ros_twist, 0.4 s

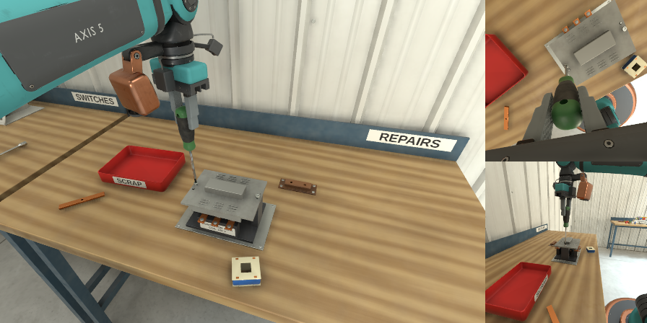R 562 -11 271, 0 0 -100, -31 -95 0, 31. Base. Camera 146 -290 515, 76 28 -59, 34 -94 -2

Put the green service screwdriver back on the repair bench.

twist: {linear: {x: 0.037, y: -0.031, z: 0.038}, angular: {x: -0.02, y: -0.01, z: -0.61}}
gripper: {position: 0.023}
cmd_vel: {linear: {x: 0.000, y: 0.000}, angular: {z: 0.000}}
